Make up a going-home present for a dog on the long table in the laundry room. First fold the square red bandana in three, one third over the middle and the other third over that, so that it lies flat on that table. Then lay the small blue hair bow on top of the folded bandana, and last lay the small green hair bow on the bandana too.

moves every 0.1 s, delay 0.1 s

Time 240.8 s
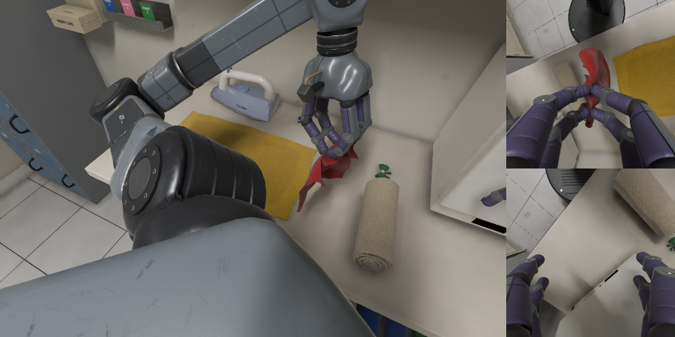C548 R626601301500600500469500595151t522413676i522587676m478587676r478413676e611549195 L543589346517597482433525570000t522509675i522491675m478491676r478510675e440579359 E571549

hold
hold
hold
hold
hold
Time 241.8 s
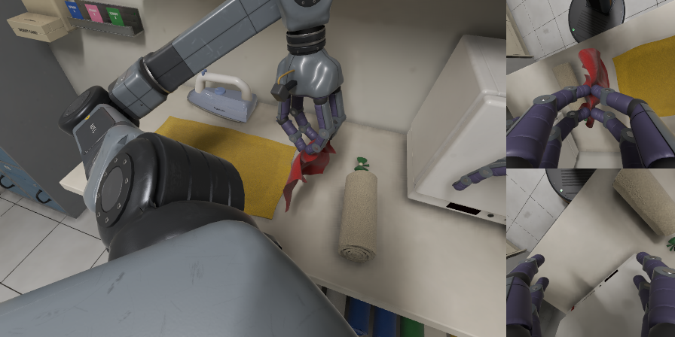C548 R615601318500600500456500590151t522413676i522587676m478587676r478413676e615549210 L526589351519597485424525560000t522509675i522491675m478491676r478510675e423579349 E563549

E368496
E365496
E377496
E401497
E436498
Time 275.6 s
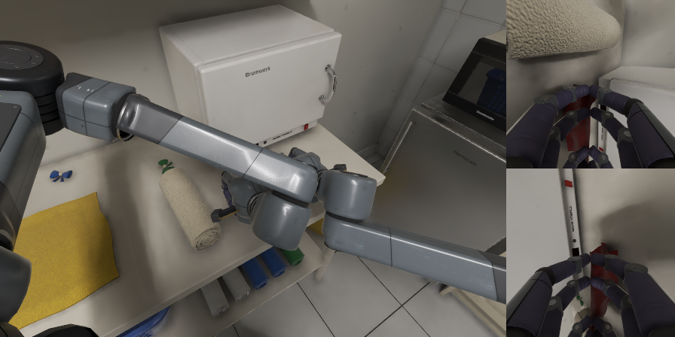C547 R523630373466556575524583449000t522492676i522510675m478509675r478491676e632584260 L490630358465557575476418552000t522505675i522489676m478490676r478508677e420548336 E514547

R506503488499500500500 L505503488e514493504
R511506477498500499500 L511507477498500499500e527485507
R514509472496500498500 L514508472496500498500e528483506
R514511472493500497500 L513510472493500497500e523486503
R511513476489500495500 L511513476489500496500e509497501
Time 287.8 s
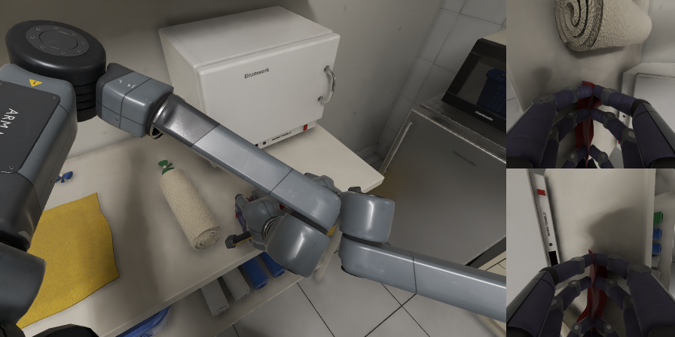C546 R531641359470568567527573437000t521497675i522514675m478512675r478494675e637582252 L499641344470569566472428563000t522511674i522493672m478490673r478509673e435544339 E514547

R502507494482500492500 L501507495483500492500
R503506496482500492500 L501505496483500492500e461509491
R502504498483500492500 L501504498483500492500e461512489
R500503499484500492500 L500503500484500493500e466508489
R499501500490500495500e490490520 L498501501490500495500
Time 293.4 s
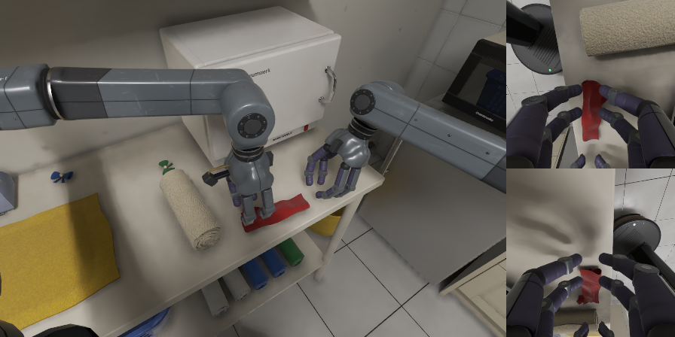C547 R550639365464592484541500409027t522477676i522523676m478523676r478477676e624571279 L500628342500600500460500592027t522523676i522477675m478476676r478523675e396548324 E514547

hold
hold
hold
hold
hold
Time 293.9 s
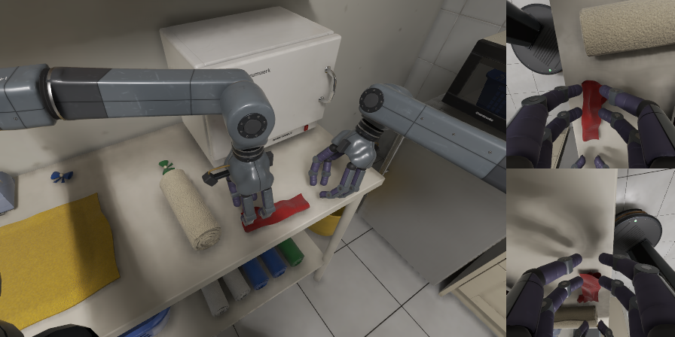C547 R552640366460590483541500409027t522477676i522523676m478523676r478477676e624572279 L500628342500600500460500592027t522523676i522477675m478476676r478523675e396548324 E514547

R501499500
R501499500
hold
hold
R495498495502500494500e503491499 L504507499
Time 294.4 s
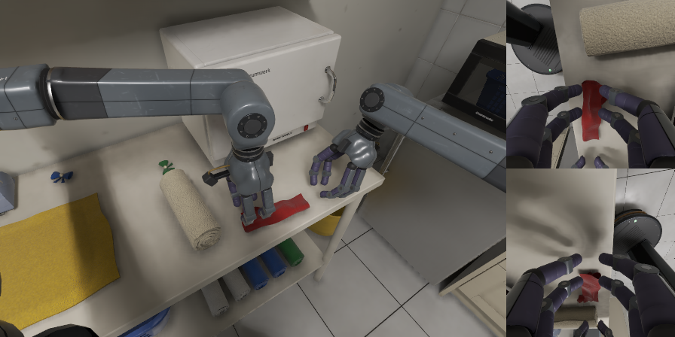C547 R553640366460590483541500409027t522477676i522523676m478523676r478477676e624572279 L500628342500600500460500592027t522523676i522477675m478476676r478523675e396548324 E514547

R490496490505500488500 L507514497
R487495489507500486500 L508516496
R487496489507500486500 L507516497
R487496490506500486500 L506517498
R488497490506500486500 L505517499
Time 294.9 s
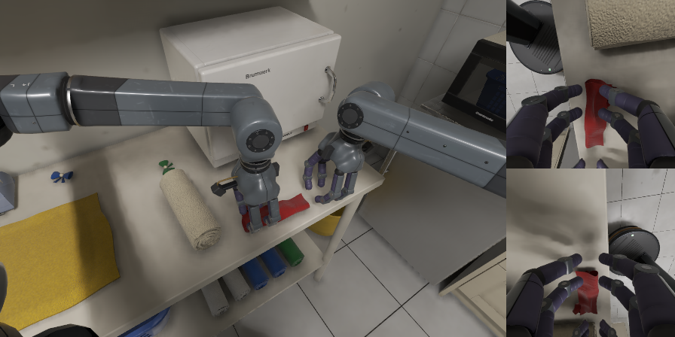C546 R548638361481598492540501409027t522477676i522523676m478523676r478477676e625567279 L504636340500600500460500592027t522523676i522477675m478476676r478523675e400550327 E514547

R490500491505500487500 L503515500
R491505492504500489500 L501513499
R493512494503500494500 L500511499
R498517497501500498500 L500510500
R500516499 L501509500
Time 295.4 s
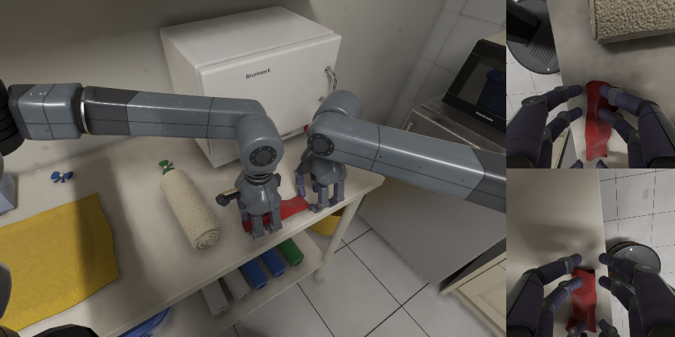C547 R544642357500600500540500408027t522477676i522523676m478523676r478477676e622566283 L505644340500600500460500592027t522523676i522477675m478476676r478523675e402553328 E514547

R500512500 L500507500
R500506500 L500504500
hold
Lr500500501
R500500500
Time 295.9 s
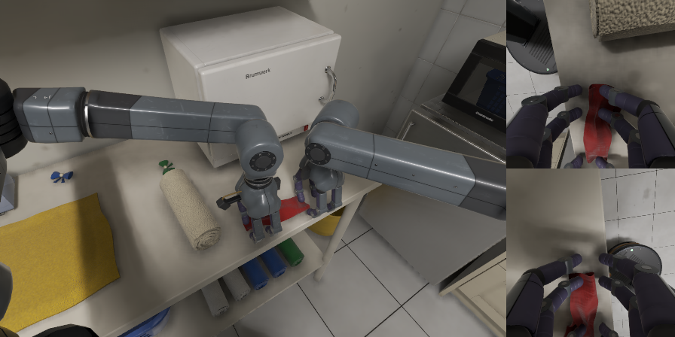C547 R544646357500600500540500408027t522477676i522523676m478523676r478477676e622568283 L505646340500600500460500592027t522523676i522477675m478476676r478523675e403555328 E514547

Rt500504500i500496500m500496500r500504500 L500500500t500496500i500503500m500504500r500497500
Rt500505500i500495500 Lt500495500i500504500r500495500
Rt500505500i500495500m500495500r500505500 Lm500504500r500495500
Rt500505500i500495500m500495500r500505500 Lt500495500i500504500m500504500r500495500
Rt500505500i500495500m500495500r500505500 Lt500496500i500504500m500504500r500495500
Rt500505500i500495500m500495500r500505500 Lt500495500m500504500r500495500
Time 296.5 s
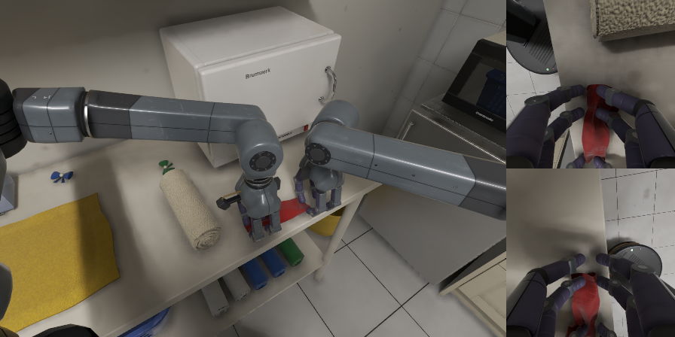C547 R544646357500600500540500408017t522482676i522518676m478519676r478481676e622568283 L505646340500600500460500592019t522518676i522480675m478480676r478519676e402555328 E514547

Rt500505500i500495500m500495500r500505500 Lt500495500i500504500m500504500r500495500
Rt500505500i500495500m500495500r500505500 Lt500496500i500504500m500504500r500495500
Rt500505500i500495500m500495500r500505500 Lt500495500i500504500m500505500r500495500
Rt500505500i500495500m500495500r500505500 Lt500495500i500504500m500505500r500495500
Rt500505500i500495500m500495500r500505500 Lt500495500i500504500m500505500r500495500
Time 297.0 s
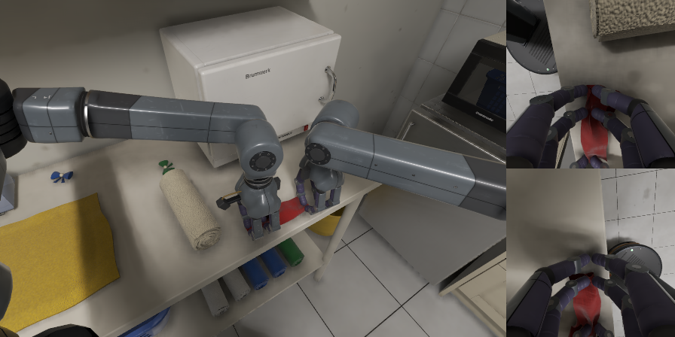C547 R544646357500600500540500408000t522491676i522510676m478510676r478490676e622568283 L505646340500600500460500592004t522510676i522487675m478487676r478511676e402555328 E514547

Rt500506500i500494500m500494500r500506500 Lt500495500i500504500m500505500r500495500
Ri500493499m500493499r500507499 Lt500495500i500505500m500505500r500495500
Rt500504498i500495498m500495498r500505498 Lt500495499i500506499m500506499r500494499
Rt500510495i500485493m500486493r500514493 Lt500498499i500502499m500508499r500494499
Rt500518491i500474487m500475487r500525487 Lt500492497i500510496m500510496r500490496
Rt500525486i500464479m500464479r500535479 Lt500483492i500523490m500522489r500478489
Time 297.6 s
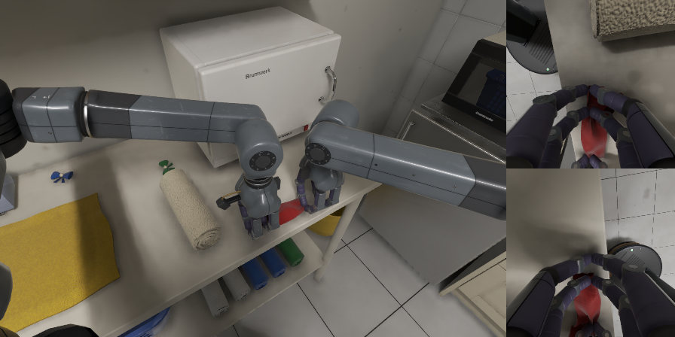C546 R544646357500600500540500408000t522495677i522509677m478509677r478491677e622568283 L505646340500600500460500592000t522507677i522487677m478490678r478507678e402555328 E514547

Rt500526485i500463478m500463478r500537478 Lt500475487i500534482m500533480r500467480
Lt500474485i500537479m500535478r500465478
Rt500525486 Lm500533480
hold
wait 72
R500498500501500500500 L500499500e501494501
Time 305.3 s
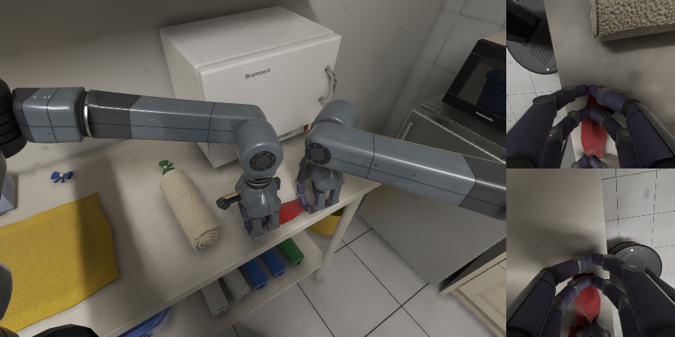C547 R544646357500600500540500408000t522496676i522508677m478509677r478491677e622568283 L505646340500600500460500592000t522505677i522487677m478493676r478505676e402555328 E514547

R499491501505500502500 L499491501505500502500e504491503
R499483502509500504500 L499482502510500505500e505489503
R499479504513500506500e516494483 L498479504512500506500e508485504
R497479507515500507500 L497479507514500507500
R496482510515500507500 L496482510515500507500
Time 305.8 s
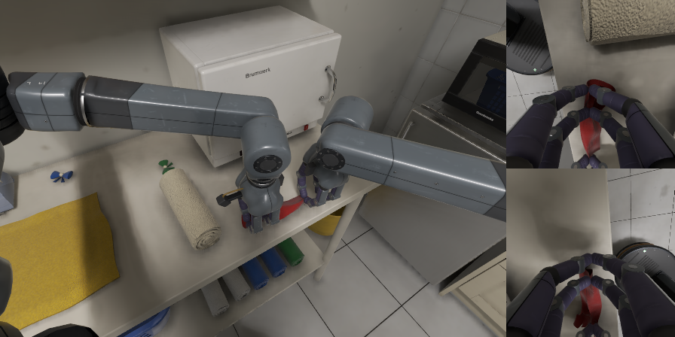C547 R543638360493598516540517410000t522496676i522508677m478509677r478491677e626567278 L503639342494599515460483590000t522505677i522487677m478493676r478505676e404550329 E514547

R495486512515500507500 L494486511515500507500
R494485514516500507500 L494485513516500508500
R494485513515500507500 L494485513516500508500
R495486512514500507500 L495485512515500507500
R495488511513500506500 L495487511513500506500
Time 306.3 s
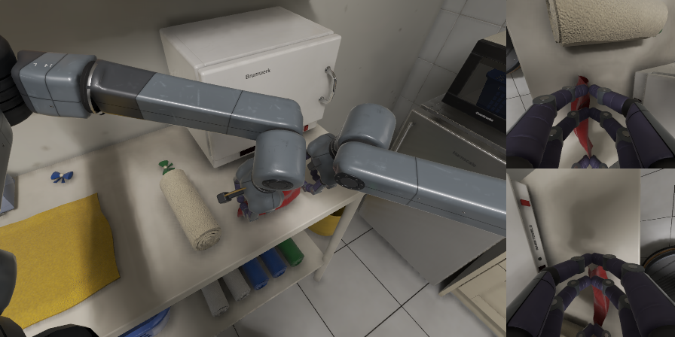C547 R539629368481588543536547419000t522496676i522508677m478508677r478491677e633568269 L500630350481588543465453581000t522505677i522487677m478493676r478505676e411542332 E514547

R497493506508500504500 L496493507508500504500
R499498502
R500500501501500500500 L500500500
hold
hold
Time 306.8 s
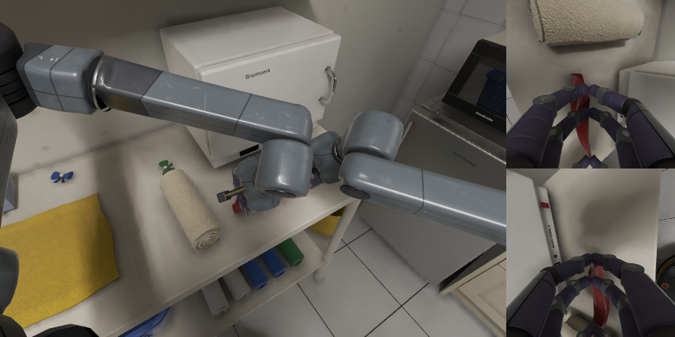C547 R538627370477583552533556424000t522496676i522508677m478508677r478491677e635569265 L499627353477582552467443576000t522505677i522487677m478493676r478505676e414539333 E514547

hold
hold
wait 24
R498494510495500498500 L497493509495500498500
R495487521491500496500 L494486520490500496500
R492481528488500494500 L491482529487500494500
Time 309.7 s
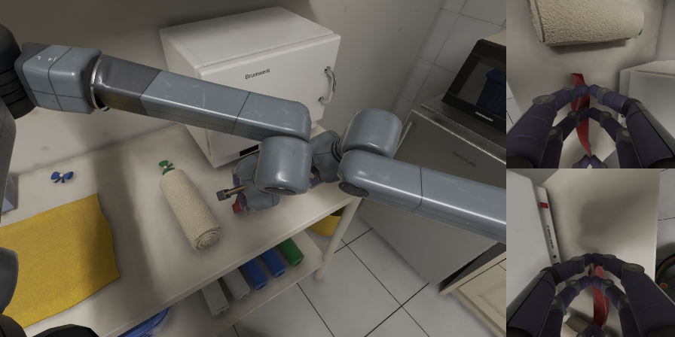C546 R538626372478584549534554423000t522496676i522508677m478508677r478491677e633568268 L498626354478584549467446577000t522505677i522487677m478493676r478505676e411539332 E514547

R491480531486500493500 L490481531486500493500
R492480529486500494500 L491480529487500493500
R494482525488500495500 L493482525488500494500e487500492
R496485521490500495500 L495485521490500496500e494498496
R497488516493500496500 L497489516493500497500
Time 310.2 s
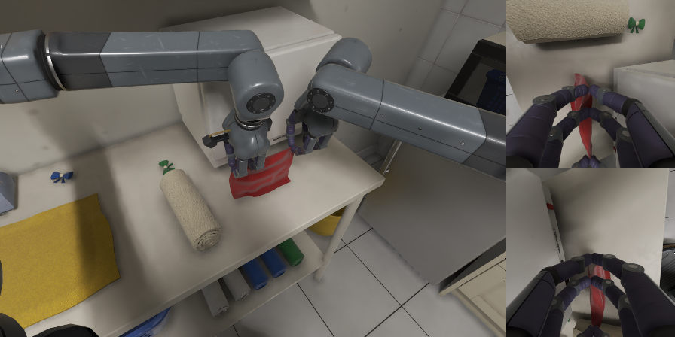C547 R535616387488596527539530413000t522496676i522508677m478508677r478491677e617559289 L495616369488596526462471588000t522505677i522487677m478493676r478505676e400540326 E514547

R498494509496500498500 L498494509497500498500
R499498502
hold
hold
hold
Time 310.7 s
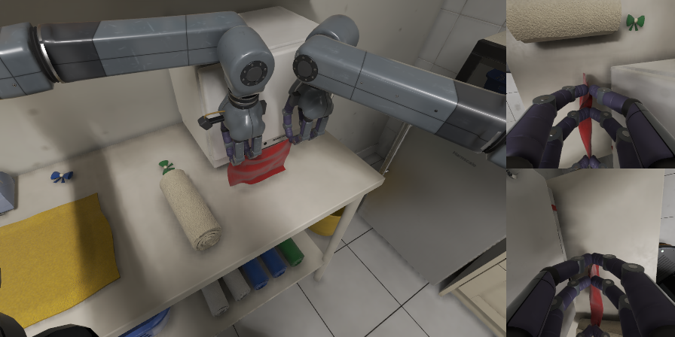C547 R534613391491598519540521411000t522496676i522508677m478509677r478491677e609557295 L494613373491598520461478589000t522505677i522487677m478493676r478505676e400540325 E514547

hold
L499500500
R500500500
R500500500
hold
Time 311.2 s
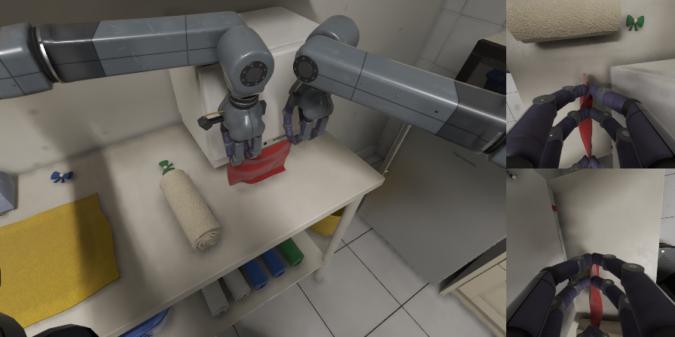C547 R534613391491598520540522411000t522496676i522508677m478509677r478491677e609557295 L493613373491598520461478589000t522505677i522487677m478493676r478505676e399540325 E514547

hold
hold
hold
hold
hold
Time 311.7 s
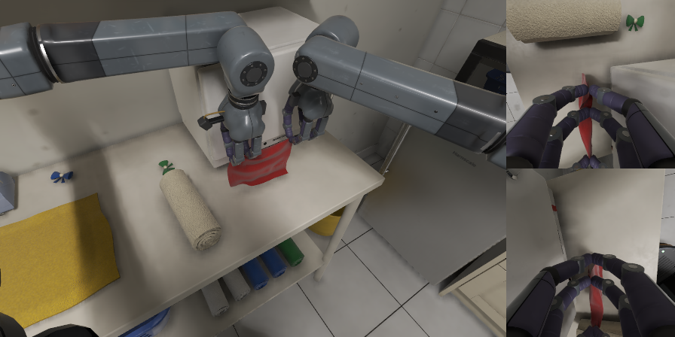C547 R534613391491598520540522411000t522496676i522508677m478509677r478491677e609557295 L493613373491598520461478589000t522505677i522487677m478493676r478505676e399540325 E514547

hold
L500500500
hold
R500498500
R501494501502500500500 L498499500
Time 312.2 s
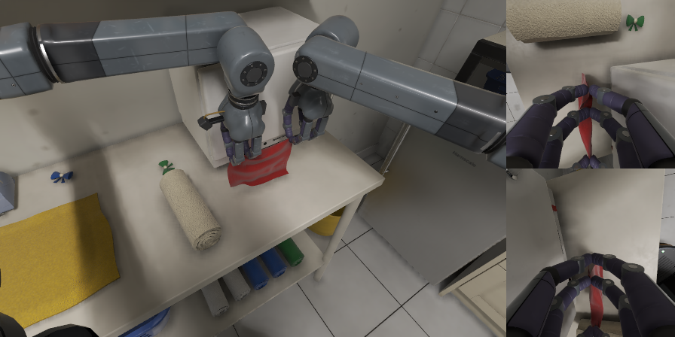C547 R534613391491598520540522411000t522496676i522508677m478509677r478491677e609557295 L493613373491598520461478589000t522505677i522487677m478493676r478505676e399540325 E514547

R501492502502500501500 L497498500501500501500
R501494501
R503500496502500501500 L502502496502500501500
R508509484505500502500e523503483 L508509484505499502500
R513515472508500503500 L513514473508499503500e509498505
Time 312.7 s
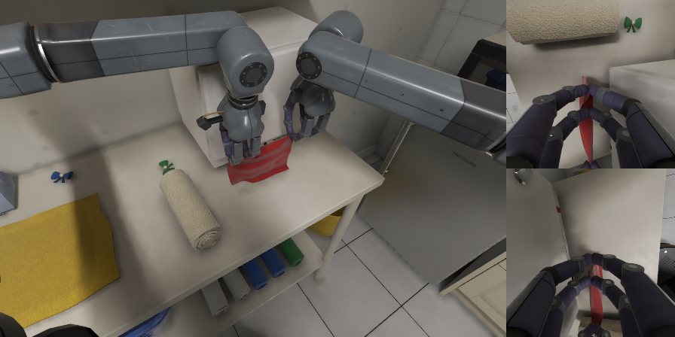C547 R534611391490597523539525411000t522496676i522508677m478508677r478491677e611556293 L493613372490597522461476589000t522505677i522487677m478493676r478505676e399539325 E514547

R516516466509500504500 L515516468509500504500
R516518466510500505500 L516516467510501505500
R514523469511500506500 L513521468511500505500
R513524471512500506500 L512523471512500505500
R513526471511500505500 L513525472511500505500
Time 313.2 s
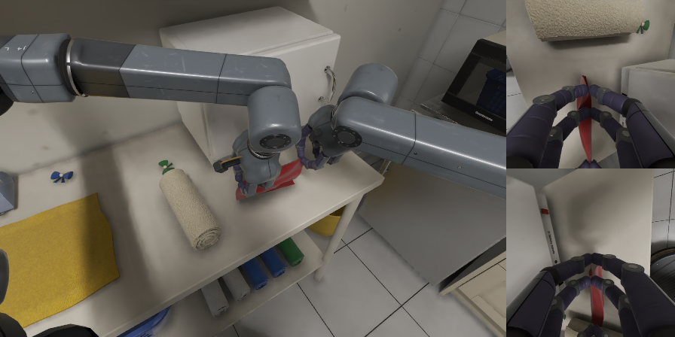C546 R541619377484591538537541417000t522496676i522508677m478508677r478491677e631562273 L499621359484591537463459584000t522505677i522487677m478493676r478505676e408538330 E514547

R512525472510500505500 L513525472510500505500
R512526473507500504500 L511525474508500504500
R510526476 L509523478504500502500e533508509
R507524483499499500500 L506521485499500500500
R503520492496499498500 L503518492495500498500
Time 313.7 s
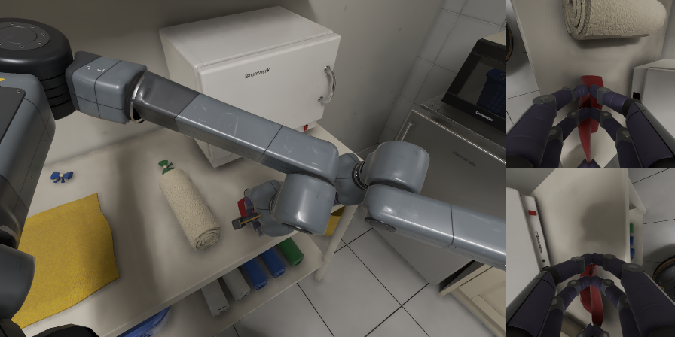C546 R548635360477581554532558426000t522496676i522508677m478508677r478492677e641570251 L506636343476581554467441574000t522505677i522487677m478493676r478505676e428542338 E514547

R500516501490500495500 L500514498490500496500
R496512507486500494500 L498510503486500494500
R495510510485500493500 L497508506485500493500
R495508509487500494500 L497507506487500493500
R497503505493500497500 L499504503493500496500
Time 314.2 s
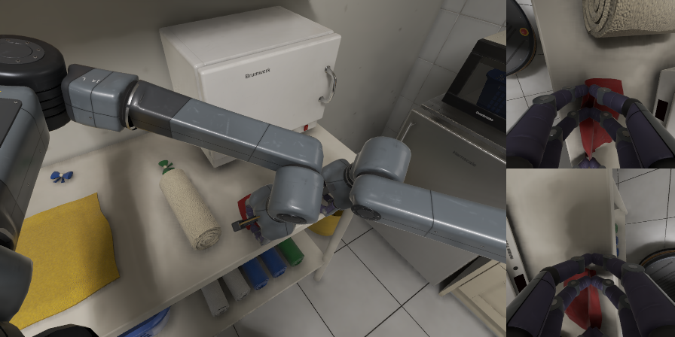C547 R548644360483591537537541416000t522496676i522508677m478508677r478492677e637570261 L507643341483591537463459583000t522505677i522487677m478493676r478505676e420547336 E514547

hold
hold
L501499499500500500500
R500500500
hold
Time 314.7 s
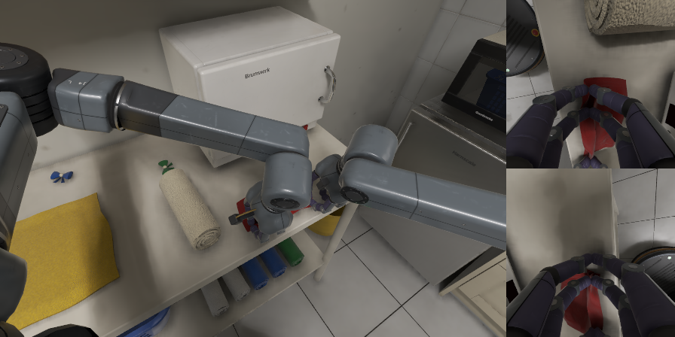C546 R547645361486594531538535414000t522496676i522508677m478508677r478492677e634569266 L507644342486594532462465586000t522505677i522487677m478493676r478505676e416548335 E514547

L498500501
hold
hold
hold
hold
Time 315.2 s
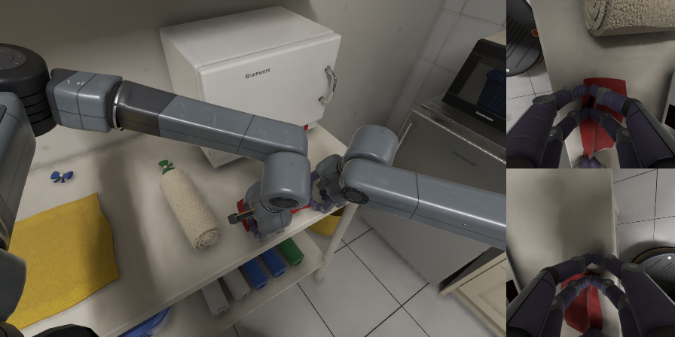C546 R547645361486594531538535414000t522496676i522508677m478508677r478492677e634569265 L506644342486594531462466586000t522505677i522487677m478493676r478505676e416548335 E514547

hold
hold
hold
hold
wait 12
R497493506498500499500 L497493505498500499500
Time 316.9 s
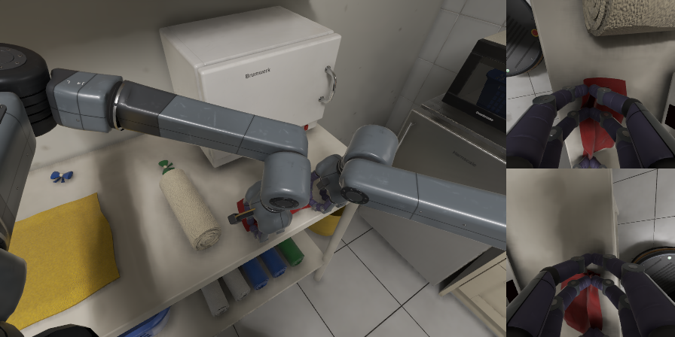C547 R547645361486594531538535414000t522496676i522508677m478508677r478492677e634569265 L506644342486594531462466586000t522505677i522487677m478493676r478505676e416548335 E514547

R494485512496500498500 L495487510495500498500
R491481515495500497500 L493484513494500497500
R490482516494500497500 L492485513494500497500
R491482516494500497500 L492486514494500497500
R491484517494500497500 L492490516493500497500
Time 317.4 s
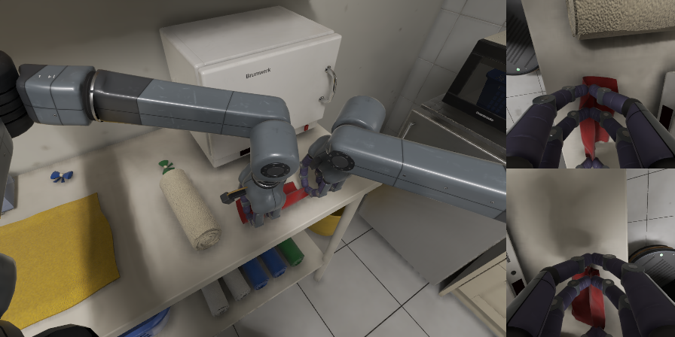C547 R544637367490597523539525412000t522496676i522508677m478509677r478492677e629566275 L504637347490597522461476589000t522505677i522487677m478493676r478505676e409547331 E514547

R490491519492500496500 L492496517492500496500
R489501521491500496500 L491501518491500496500
R488508522491500496500 L490506518492500496500
R490512520492500496500 L491510517493500497500
R492515516494500497500 L493512514494500498500e496504498
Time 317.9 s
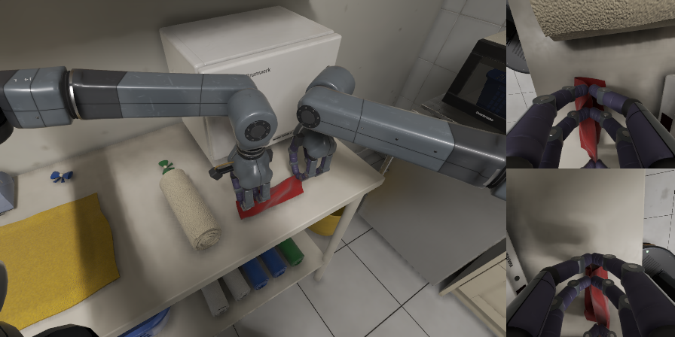C547 R539635377496600509540510409000t522496676i522508677m478508677r478492677e614564290 L499637355496600508460491591000t522505677i522487677m478493676r478505676e401549327 E514547

R494516512496500498500 L495512511496500498500
R495515509498500498500 L496512508497500498500
R496512507499501499500 L496510506498500499500
R497506504 L497505504
R500502502500500500500
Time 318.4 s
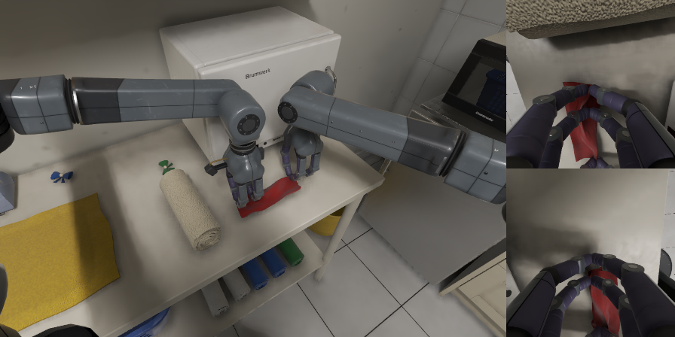C547 R536644384500600500540500408000t522496676i522508677m478508677r478492677e602567298 L496644362500600500460500592000t522505677i522487677m478493676r478505676e400552327 E514547

hold
R500499499
hold
hold
R500499500 L501500500
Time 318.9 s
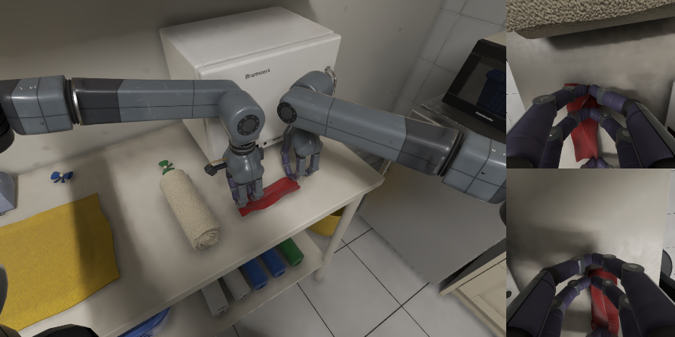C547 R535644384500600500540500408000t522496676i522508677m478508677r478492677e602567298 L496644362500600500460500592000t522505677i522487677m478493676r478505676e399552327 E514547

L502499499
R500499500
hold
hold
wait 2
L500500500
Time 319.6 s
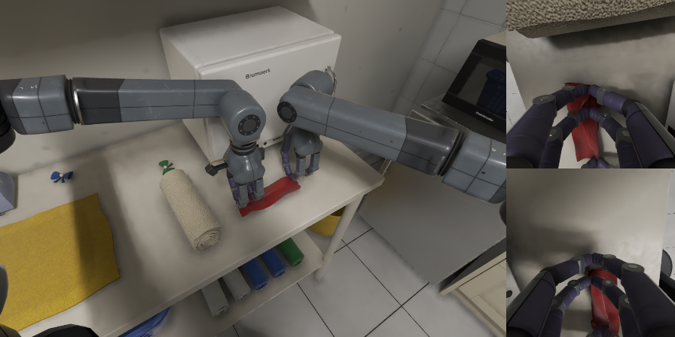C547 R535644384500600500540500408000t522496676i522508677m478508677r478492677e602567298 L497644361500600500460500592000t522505677i522487677m478493676r478505676e400552327 E514547

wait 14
Rt500521488i500467481m500467481r500533481 Lt500478487i500533482m500530482r500471482
Rt500507494i500484490m500484490r500516490 Lt500492493i500518490m500513491r500488491
Rt500490498i500505497m500504497r500495497 Lt500509498i500499497m500494498r500508498
Rt500487499i500512499m500512499r500488499 Lt500514500i500492500m500487500r500515500
Rt500487501m500514500r500486500 Lt500515501i500489501
Rm500510501r500490501 Lt500508501i500492502
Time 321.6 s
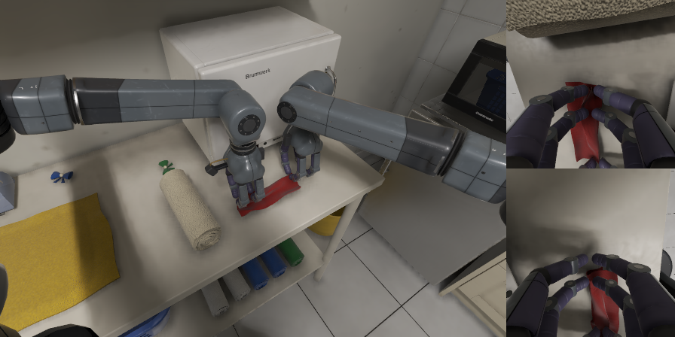C547 R535644384500600500540500408011t522485675i522515675m478515675r478485675e601567298 L496644362500600500460500592013t522517676i522484675m478485675r478515675e400552327 E514547

Rm500503501r500497501 Lt500502500
Lt500499500
Ri500501500m500499500r500501500
hold
Li500501500
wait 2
R500491499500498500500t500495500i500505500m500505500r500495500 L500492499500499500500t500505500i500495500m500495500r500505500
R499482498500497500500 L501483498500497500500
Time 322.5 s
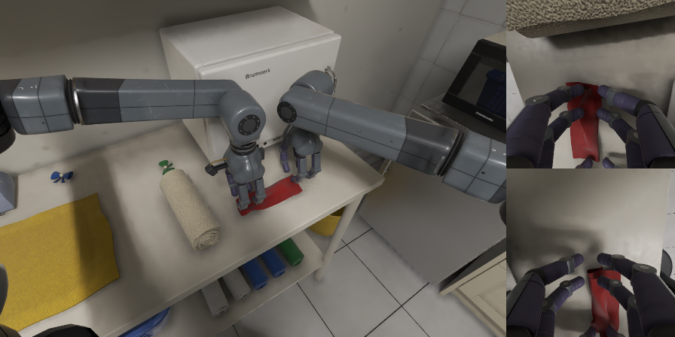C547 R535643384500600500541500409022t522479676i522521676m478521676r478479676e601567298 L496643361500600500459500591022t522521676i522480676m478480676r478521676e400552327 E514547

R497478491500496500500e506487499 L502480493500496500500
R496479482500495499500 L503482488500496500500m500498500
R495482478500495500500 L505484486500496500500
R495488478499496500500 L506486485499496500500
R496492481499497500500 L506488486499496500500
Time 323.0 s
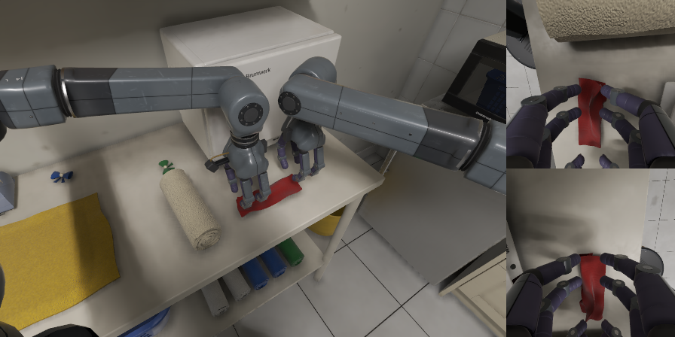C546 R533632376500600501548501412031t522475676i522525676m478525676r478475676e606562297 L498633356500600500453500588032t522526676i522475676m478475676r478525676e398550326 E514547

R496494485 L505491487500497500500
R498496492500499500500 L502496492
R499498497
L500500500
hold
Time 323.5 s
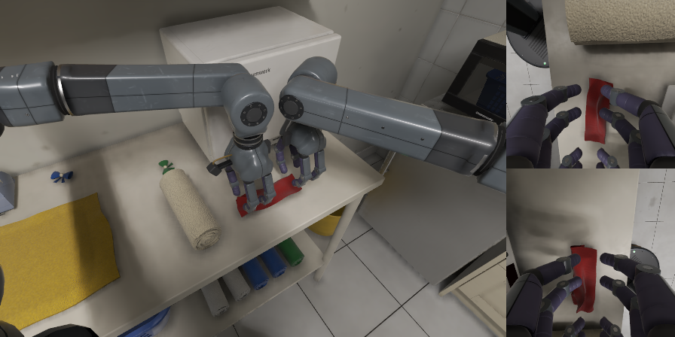C546 R532630371500600501551501414031t522475676i522525676m478525676r478475676e609561295 L500630352500600500450500586032t522526676i522475676m478475676r478526676e398548326 E514547

hold
hold
R499511497503502502500 L501511500503502502500
R498522494506504503500 L502522500506505503500e508500505
R499526493505504503500 L503525500506505503500e510501506
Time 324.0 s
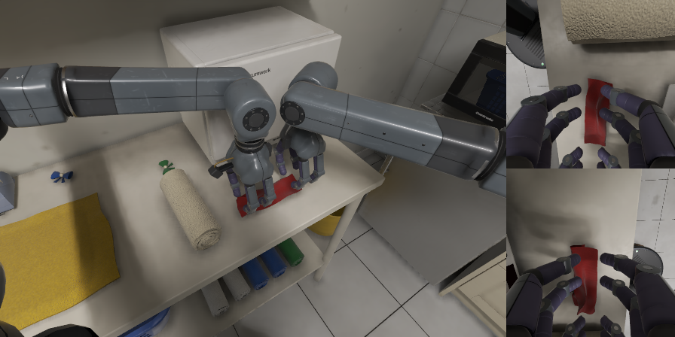C546 R531634370498600503549504413031t522475676i522525676m478525676r478474676e611562294 L500634352498600503452497588032t522526676i522475676m478475676r478526676e399549326 E514547

R499524495504502503500 L502523501505503502500
R499521498503501502500 L500522500503502501500
R499519499 L499518500
R500514500 L499514500500500500500
R500511500 L500510499
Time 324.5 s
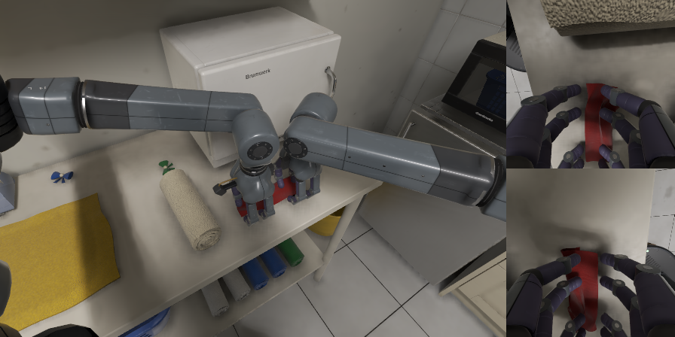C547 R531646369495600509546510412031t522475676i522525676m478525676r478474676e614568290 L500646352496600509456490589032t522526676i522475676m478475676r478526676e403551328 E514547

L501505500
hold
R500504500 L500503501
Li500498501m500498501
Rt500504500i500497501m500498501r500504500 Lt500495500i500503501m500502501r500496500
Rt500505500m500497501r500505500 Li500504501m500504501r500495500
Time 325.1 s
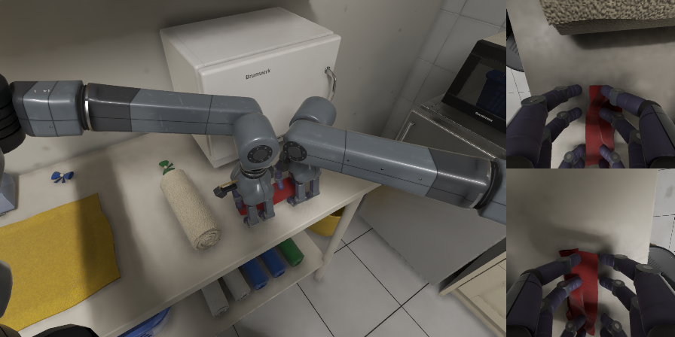C546 R531647369496599509546510412030t522475676i522524675m478524675r478474676e613570290 L501647352496600509456490589030t522526676i522476675m478476675r478526676e403552329 E514547

Rt500505500i500496501m500497501r500505500 Lt500495500r500495500
Rt500505500i500496500m500496500r500505500 Lt500495500i500505500m500505500r500495500
Rt500505500i500495500m500496500r500505500 Lt500495500i500505500m500505500r500495500
Rt500505500i500496500m500496500r500505500 Lt500495500i500505500m500505500r500495500
R500503501t500505500i500496501m500496501r500505500 Lt500495500i500504500m500504500r500495500
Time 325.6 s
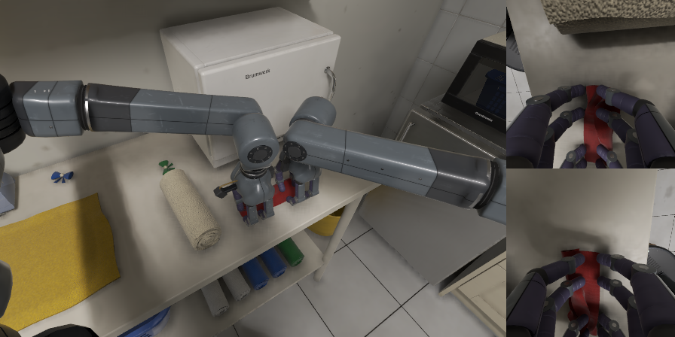C546 R531647369496600509546510412017t522483676i522519675m478520675r478482676e613569290 L501647352496600509456491589016t522517676i522482676m478482676r478519676e403552329 E514547

Rt500505500i500496501m500497501r500505500 Lt500495500i500504500m500504500r500495500
Rt500505500i500496501m500496501r500505500 Lt500495500i500504501m500504501r500494500
Rt500505500i500495500m500495500r500505500 Lt500495500i500504501m500504501r500494500
Rt500505500i500495500m500495500r500505500 Lt500495499i500504500m500505500r500494499
Rt500505500i500495500m500495500r500505500 Lt500494500i500506500m500506500r500493499
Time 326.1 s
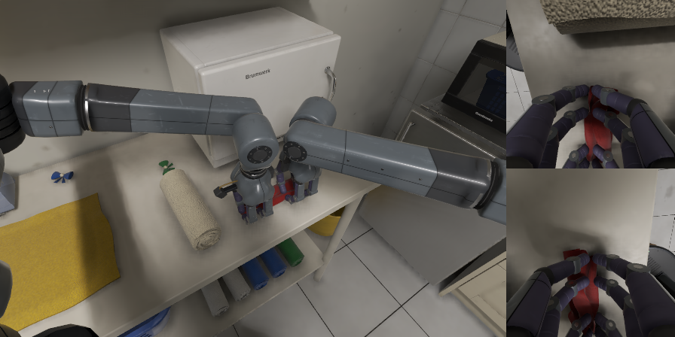C546 R531647369495599509546510412002t522491676i522512676m478513676r478489676e613570290 L501647352496600509456490589002t522510676i522488676m478488676r478513677e403552329 E514547

Rt500506500i500495500m500495500r500506500 Lm500506500r500493499
Rt500506499i500494499r500507499 Lt500499499i500502499m500507499r500497499
Rt500503499i500498499m500493499r500505499 Lt500496498i500504498m500504498r500496498
Rt500512495i500485494m500486494r500515493 Lt500488495i500516493m500515493r500483493
Rt500520490i500473487m500474487r500527486 Lt500480491i500528487m500526486r500471486
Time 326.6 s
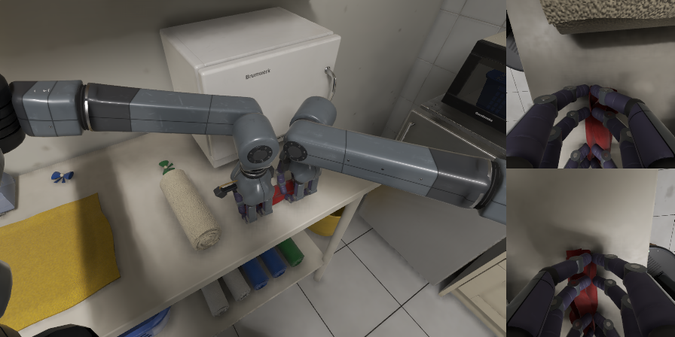C546 R531647369495599509546510412000t522493678i522511677m478512677r478491678e613569290 L501647353496599509456490589000t522508677i522489677m478491677r478512677e403552329 E514547

Rt500526485i500464479m500465479r500536478 Lt500474486i500536479m500535479r500464479
Rm500465480r500535479
hold
hold
R501502500 L500502499
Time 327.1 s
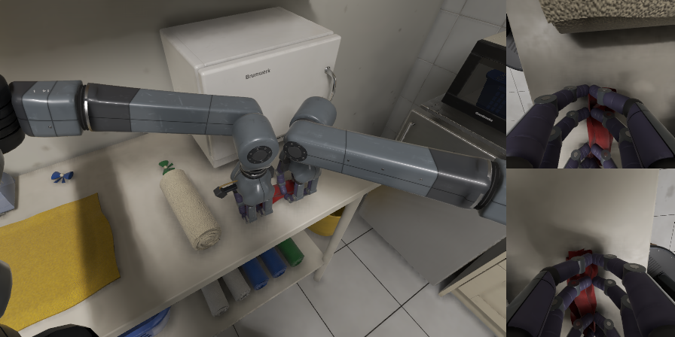C546 R531647369495599509546511412000t522497676i522509676m478511676r478492677e613570290 L501647353496599509456490589000t522505676i522490676m478491677r478510676e403552329 E514547

R503497496497500499500 L501496496497500499500
R506490492494500498500 L504489491495500497500
R508483489493500498500 L506483488494500495500
R509480488491500498500i500466480 L507481486493500494500
R508485489488500496500 L506485487491500493500
